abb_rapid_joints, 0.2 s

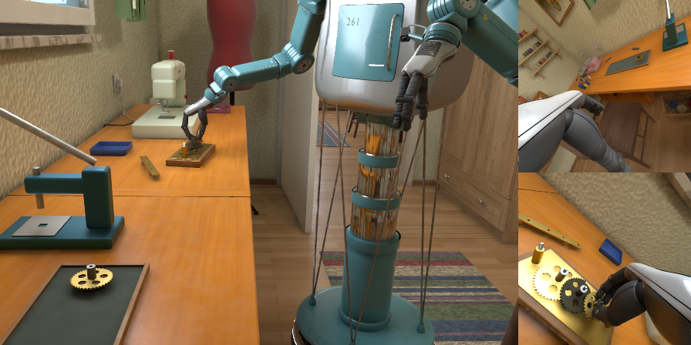R joints -26 32 21 99 11 -52 48, 279 -555 65, 0 -1 -100, 66 -75 0, 14, tips 15 32 124, 24 61 125, 6 61 125. L joints 7 39 -4 132 24 -94 36, 406 319 269, 0 0 -100, -98 -19 0, 96, tips 15 12 123, 21 -106 124, 4 -106 125. Torso joints 421. Base. Camera 1175 748 413, -65 -70 -29, -74 67 2
T_ROB_R: MoveAbsJ [-26.3,31.8,21.1,99.1,10.7,-52.1,47.7], vmax, fine, tool0;
T_ROB_R: g_MoveTo 13.6;
T_ROB_R: Set_thumb [15.1,32.4,124.5];
T_ROB_R: Set_index [23.8,61.4,125.2];
T_ROB_R: Set_middle [6.4,60.7,125.3];
T_ROB_L: MoveAbsJ [7.2,39.2,-3.8,132.2,23.9,-94.0,36.4], vmax, fine, tool0;
T_ROB_L: g_MoveTo 96.0;
T_ROB_L: Set_thumb [15.2,12.0,123.1];
T_ROB_L: Set_index [21.2,-105.6,124.2];
T_ROB_L: Set_middle [4.1,-106.2,125.3];
Set_torso [421.4];
Set_base [0.0,0.0,0.0];

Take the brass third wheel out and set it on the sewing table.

T_ROB_R: g_MoveTo 5.9;
T_ROB_R: Set_thumb [15.1,37.4,124.5];
T_ROB_R: Set_index [23.8,57.4,125.2];
T_ROB_R: Set_middle [6.4,55.7,125.2];
Set_base [0.0,0.1,0.0];
